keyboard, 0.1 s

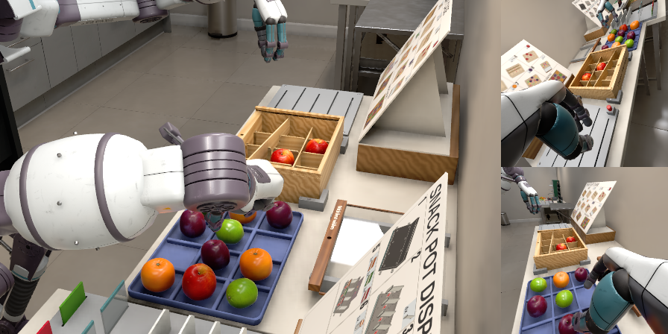R -31 537 774, -28 87 40, 79 -3 62, 32, tips 21 21 153, 21 95 154, 9 54 93. L 42 499 1459, 0 100 0, -45 0 89, 16, tips 22 -40 153, 34 -76 155, 9 -76 154. Base. Camera 1459, -1 50 86, 100 1 0

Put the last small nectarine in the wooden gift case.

R> a10 f4 s21 i1 e1 j1 x1
